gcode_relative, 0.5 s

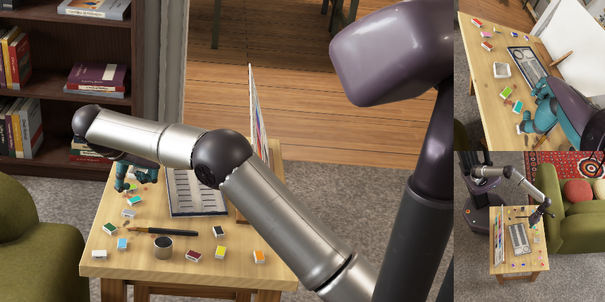R 683 156 47, 0 0 -100, 18 -98 0, 22, tips 16 21 106, 17 72 107, 6 43 74, -10 40 66, -22 39 60. Base. Camera -326 554 818, 72 -45 -52, -48 -87 9

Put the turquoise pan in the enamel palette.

G91 G1 X-0.1 Y-0.1 Z-14.4 A0.0 B0.0 C0.0 S22.1
